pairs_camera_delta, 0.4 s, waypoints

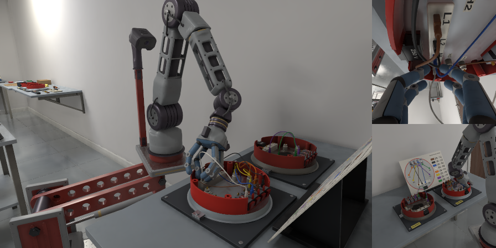R 41 149 733, -37 88 -29, 72 8 -69, 17, tips 18 -14 146, 18 19 146, -18 29 147, -18 -23 146. Base. Camera 414, -2 -96 -27

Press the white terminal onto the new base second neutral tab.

position x=+0 y=-3 z=-2 rotation rx=-0.3 ry=-0.3 rz=+0.0 grip=+2 thumb thumb_x=+0 thumb_y=-3 thumb_z=+2 index index_x=+0 index_y=-1 index_z=+0 middle middle_x=+0 middle_y=+0 middle_z=+0 ring ring_x=+0 ring_y=+1 ring_z=+0 | base forward=+0 left=+0 turn_left=+0.0
